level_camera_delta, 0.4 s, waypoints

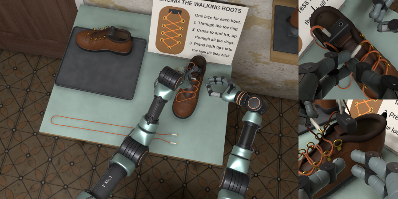R 281 1259 567, -66 45 60, 70 7 71, 8, tips 0 -13 145, 12 12 147, -12 12 146. L 179 1218 575, 40 83 40, 43 21 -88, 0, tips 0 8 146, 12 -4 148, -12 -3 148. Base. Camera 2144, 1 93 36, 100 -1 0

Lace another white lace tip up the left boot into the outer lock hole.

R500500500500500500501t500500500i500500500m500500500 L508516506499492505501t500491496i500507497m500507497 B500500499
